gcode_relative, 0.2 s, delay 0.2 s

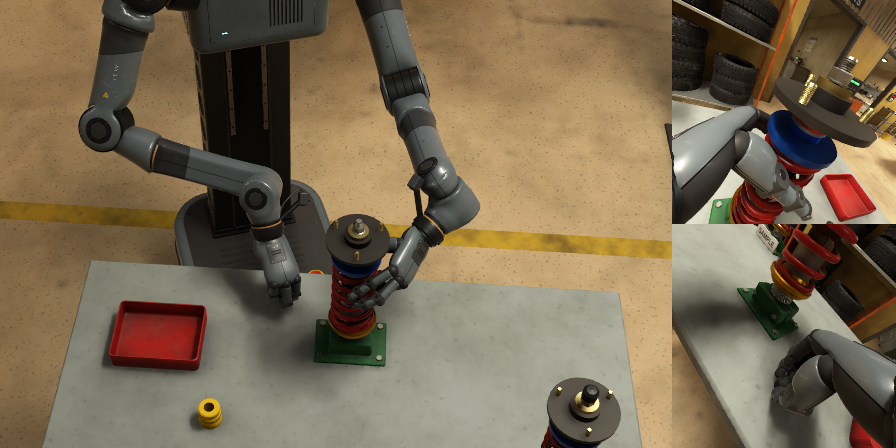R 523 -55 23, -1 -1 -100, 100 9 -1, 13, tips 16 30 123, 25 59 125, 6 61 124, -14 43 57. L 663 42 231, -23 -85 -47, -96 27 -1, 96, tips 17 13 122, 29 -106 123, 6 -107 125, -13 -40 66. Base. Camera 1735 -347 1725, -61 20 -77, 27 96 3

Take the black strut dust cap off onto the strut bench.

T1 G91 G1 X0.0 Y-0.2 Z-0.4 A0.0 B0.0 C0.0 S14.6
T1 M100 (thumb) -2.0 -14.3 3.6
T1 M100 (index) 0.5 7.8 2.3
T1 M100 (middle) 0.0 7.5 2.5
